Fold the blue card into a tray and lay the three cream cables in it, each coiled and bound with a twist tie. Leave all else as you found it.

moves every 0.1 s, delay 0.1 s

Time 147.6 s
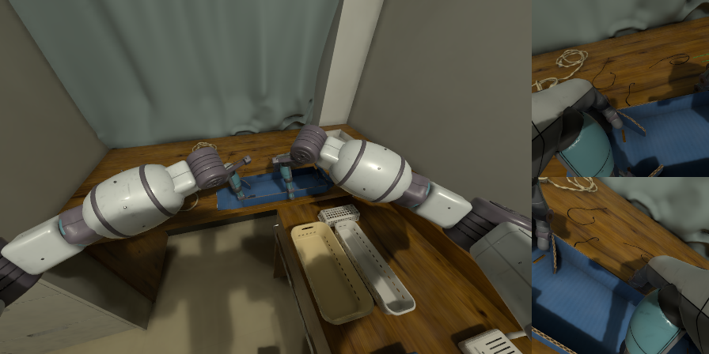C539 R518620384501600494473506596119t518479649i527637650m505630654e623586307 L474621373532594508538495408073t519488653i528397655m506393654e370587282 E491540

L508500502502501497500t505513498e501501500
L509500502502501497500t505513499i506487499
L509500502502501496500m499500501
Rt505512505 L508500501i506486499
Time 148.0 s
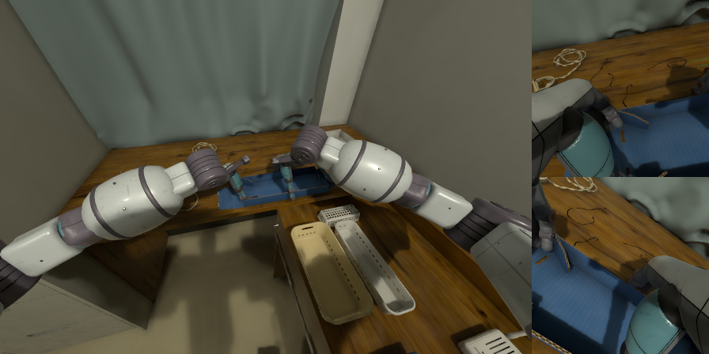C539 R518620384501600494473506596119t517478648i527639650m505630654e624586307 L475621374536593509538495408076t521490653i528395655m506393654e370588282 E491540

Lt501502500i503497500m500502500
Lt499489500i501506500m500505500
L506501501t500478499i501514499m500509499
Lt500477498i501515499
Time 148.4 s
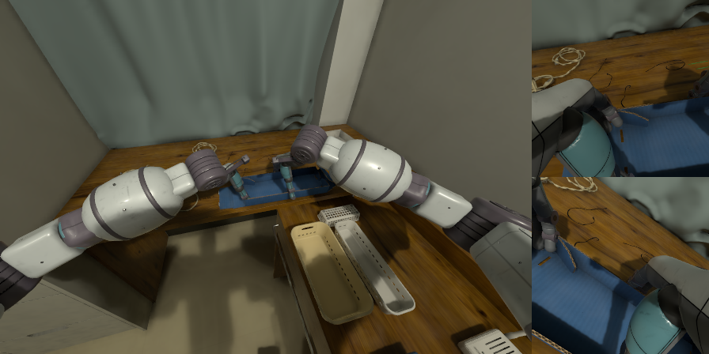C539 R518620384501600494473506596119t516476647i527638650m505630654e623586307 L476620374539592510538494408078t523492653i529394655m506393654e370588281 E491540

Lt500490499i501504500m500502500
Lt500502500i501496501m500498500
Lt499510501i501492501m500497501
Lt499512501i500492500m500496500
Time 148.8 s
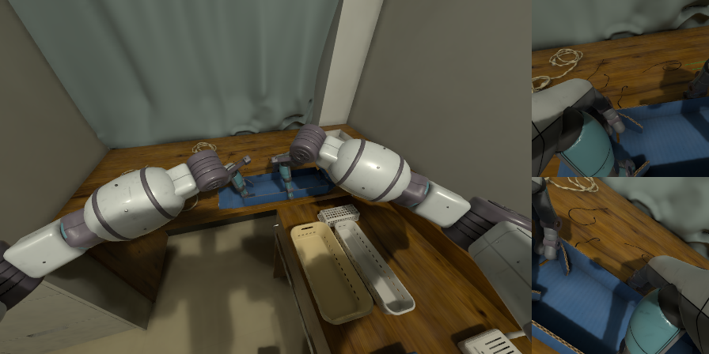C539 R517619384501600493472507596119t519481650i529636651m506629654e623586308 L478620374539591511537495407048t522471652i529406654m506399654e370589282 E491540

Lt499511500i500492500
Lt499509500i500492500m500497500
Lt499509500
Li500492500
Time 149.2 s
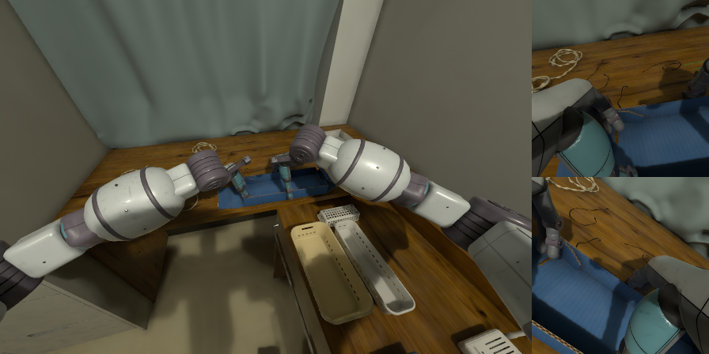C539 R517619384501600493472507596119t520481650i529636651m506629654e623586308 L478620374539591510537495407060t522480653i529403654m506395654e370589282 E491540

Lt500509500m500499500
hold
Li501492500
Lt499502500i501497500m500504500
